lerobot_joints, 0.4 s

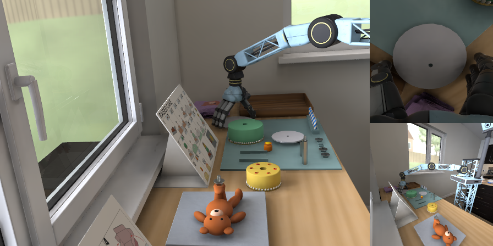R joints 13 82 -1 32 3 65 -74, 982 -204 800, 3 4 -100, 51 86 4, 152, tips 0 -107 167, 30 104 169, 0 105 170, -30 104 169. Torso joints 558. Camera 235 1447 1398, 51 -81 -31, -86 -51 -9
{"j1.pos": 13.0, "j2.pos": 82.1, "j3.pos": -0.7, "j4.pos": 31.7, "j5.pos": 3.3, "j6.pos": 65.3, "j7.pos": -73.6, "grip.pos": 100, "thumb_x.pos": 0.0, "thumb_y.pos": -107.0, "thumb_z.pos": 166.5, "index_x.pos": 30.3, "index_y.pos": 104.4, "index_z.pos": 169.3, "middle_x.pos": 0.0, "middle_y.pos": 104.8, "middle_z.pos": 169.6, "ring_x.pos": -30.3, "ring_y.pos": 104.2, "ring_z.pos": 169.3, "t1.pos": 557.5}

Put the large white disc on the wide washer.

{"j1.pos": 12.7, "j2.pos": 82.6, "j3.pos": -1.1, "j4.pos": 31.1, "j5.pos": 3.0, "j6.pos": 65.7, "j7.pos": -73.2, "grip.pos": 100, "thumb_x.pos": 0.0, "thumb_y.pos": -106.4, "thumb_z.pos": 167.0, "index_x.pos": 30.3, "index_y.pos": 104.5, "index_z.pos": 169.2, "middle_x.pos": 0.0, "middle_y.pos": 105.2, "middle_z.pos": 169.4, "ring_x.pos": -30.3, "ring_y.pos": 105.1, "ring_z.pos": 169.6, "t1.pos": 557.5}
